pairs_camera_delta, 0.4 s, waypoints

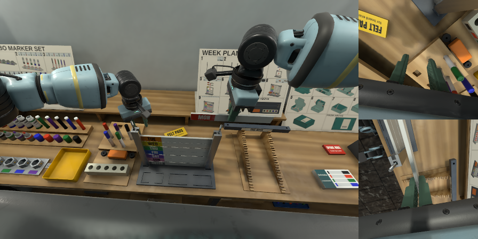R 163 -11 460, 1 67 74, 6 -74 67, 5. L -166 27 630, 0 67 74, -88 36 -32, 37. Base. Head 4 48. Camera 627, 0 -67 -74

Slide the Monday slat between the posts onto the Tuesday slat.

R: position x=-153 y=-10 z=-48 rotation rx=+0.0 ry=-0.8 rz=+0.0 grip=-5 | L: position x=+0 y=+0 z=+0 | base forward=+0 left=+0 turn_left=+0.0
